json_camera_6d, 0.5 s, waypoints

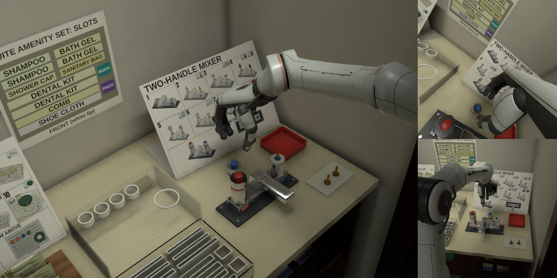R 75 -2 1228, 5 77 64, -65 -46 60, 56, tips 21 28 176, 33 105 178, 9 106 178, -14 57 93, -30 55 84. Base. Camera 964, -6 -77 -64
{"arm": {"position": [0.075, -0.002, 1.228], "rotation": [-0.756, 0.447, -0.478, -0.652, -0.459, 0.603], "gripper": 0.056, "thumb": [0.021, 0.028, 0.176], "index": [0.033, 0.105, 0.178], "middle": [0.009, 0.106, 0.178], "ring": [-0.014, 0.057, 0.093], "little": [-0.030, 0.055, 0.084]}, "base": [0.000, 0.000, 0.000]}

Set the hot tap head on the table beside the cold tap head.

{"arm": {"position": [0.083, 0.054, 1.160], "rotation": [-0.754, 0.447, -0.481, -0.654, -0.450, 0.608], "gripper": 0.056, "thumb": [0.022, 0.028, 0.176], "index": [0.033, 0.105, 0.178], "middle": [0.009, 0.106, 0.178], "ring": [-0.015, 0.057, 0.093], "little": [-0.030, 0.055, 0.084]}, "base": [0.000, 0.000, 0.000]}
